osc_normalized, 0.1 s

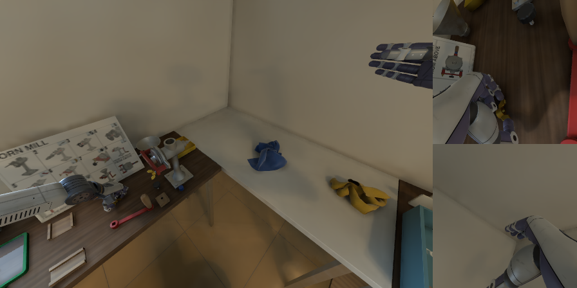R 483 -368 572, 64 77 -2, 77 -64 -4, 96, tips 15 -12 123, 21 106 124, 4 106 125, -13 107 122, -28 104 102. L 473 430 3, -14 17 -98, -95 26 18, 21, tips 17 -21 107, 17 -71 108, 6 -44 71, -10 -40 63, -21 -39 57. Head -2 40. Camera 135 -2 620, 76 -2 -64, -3 -100 0

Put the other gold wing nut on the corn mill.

[0.000, 0.000, 0.000, 0.000, 0.000, 0.000, -1.00, 0.000, 0.000, 0.000, 0.000, 0.000, 0.000, 0.000, 0.000, 0.000, 0.000, 0.000, 0.000, 0.000, 0.000, 0.000, -0.001, -0.001, 0.019, 0.000, 0.000, 0.000, 0.86, 0.000, 0.000, 0.000, 0.000, 0.000, 0.000, 0.000, 0.000, 0.000, 0.000, 0.000, 0.000, -0.003, 0.006, -0.005, 0.000, 0.000]
